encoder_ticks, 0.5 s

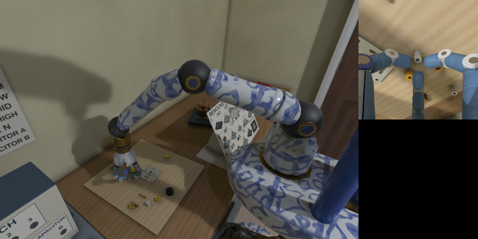R joints -27 64 0 69 0 46 8, 576 263 38, 0 0 -100, 95 32 0, 21, tips 0 -19 133, 16 9 132, -16 9 133. Torso joints 590. Base. Camera 65 610 681, 49 -69 -53, -82 -58 0
1739,2775,2046,2838,2048,2576,2142,21,0,-19,133,16,9,132,-16,9,133,590,0,0,2048

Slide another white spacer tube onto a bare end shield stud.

1740,2793,2047,2837,2048,2558,2142,21,0,-19,133,16,9,133,-16,9,133,590,0,0,2048
